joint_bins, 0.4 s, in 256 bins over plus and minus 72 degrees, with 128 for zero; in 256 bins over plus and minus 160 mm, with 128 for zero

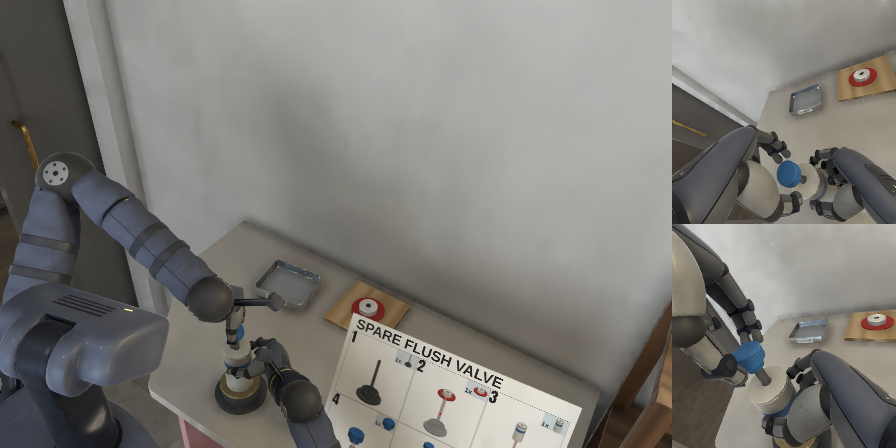R joints 27 22 -42 127 -138 61 -110, 414 83 113, -21 82 -53, 97 24 0, 32, tips 20 15 124, 16 78 125, 6 45 63, -10 43 56, -22 41 51. L joints 134 21 -111 127 94 -90 133, 410 89 206, 0 0 -100, -81 -58 0, 46, tips 15 -16 124, 24 -77 125, 7 -77 125, -10 -40 65, -22 -39 58. Torso joints 667. Base. Camera -128 -455 1078, 67 41 -63, 55 -84 4

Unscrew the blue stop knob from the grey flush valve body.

128 128 128 128 128 128 128 43 129 136 125 129 121 124 128 128 128 128 128 128 128 128 128 121 162 131 142 104 165 46 122 128 128 128 128 128 128 128 128 128 128 128 129 128 128 128 128 128 128 128
